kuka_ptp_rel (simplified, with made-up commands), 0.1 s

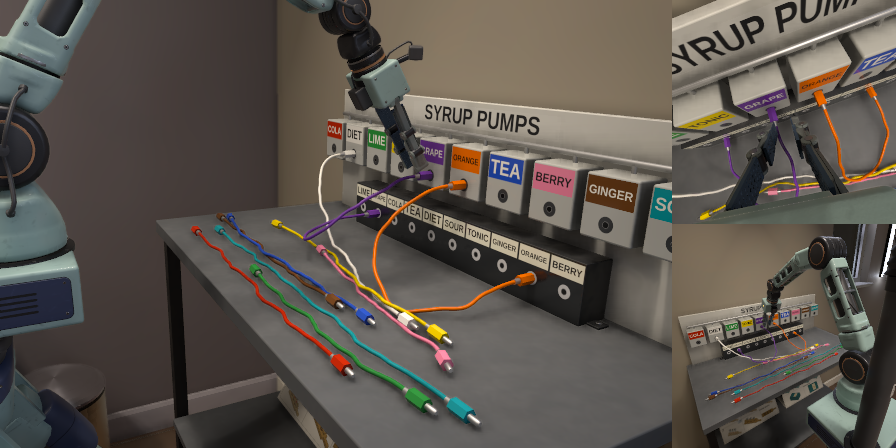R joints -2 24 -3 93 -2 33 6, 676 -19 1058, 50 -5 -86, -9 -100 0, 27. Torso joints 335. Base. Camera 47 -869 1221, 47 84 -27, 88 -48 2

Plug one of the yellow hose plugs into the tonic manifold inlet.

PTP_REL {A1 -1.67, A2 -0.82, A3 -2.60, A4 1.13, A5 -1.64, A6 0.15, A7 4.75}
